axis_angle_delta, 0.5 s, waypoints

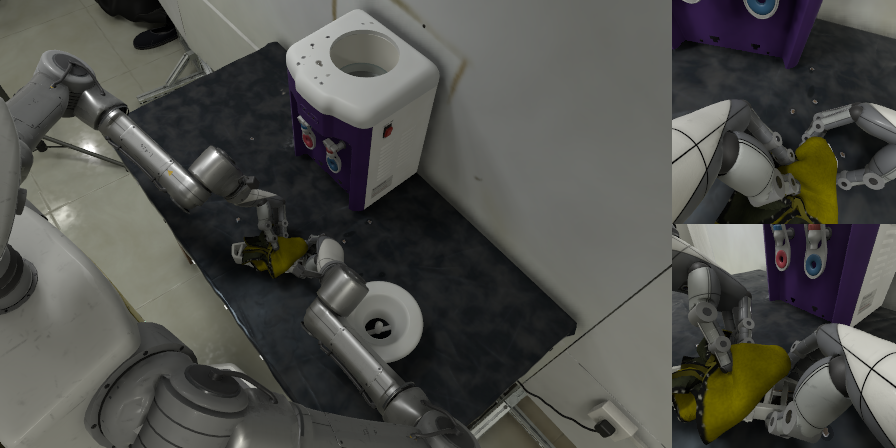R 481 -26 28, -21 54 -82, 93 36 0, 40, tips 14 21 134, 25 79 136, 7 76 135, -11 72 131. L 474 36 59, -35 -64 -69, -87 -6 49, 5, tips 15 -32 136, 26 -52 135, 3 -53 137, -11 -45 128. Base. Camera 100 -424 1088, 41 32 -85, 64 -77 1

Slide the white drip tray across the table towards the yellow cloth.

right position: 0.0 0.0 0.0; rotation: -0.72 -0.45 -0.53 0.1; gripper: 2.5; thumb: 0.2 2.0 -0.4; index: -0.1 -1.1 -0.2; middle: 0.0 -0.6 -0.2; ring: 0.0 -0.3 -0.1
left position: -4.3 5.2 -0.6; rotation: -0.10 0.72 0.69 0.4; gripper: 0.0; thumb: 0.6 -4.2 -1.8; index: -0.7 2.0 -1.0; middle: 0.2 1.3 -0.7; ring: 0.0 -0.2 0.1
base: 0.0 0.0 0.0
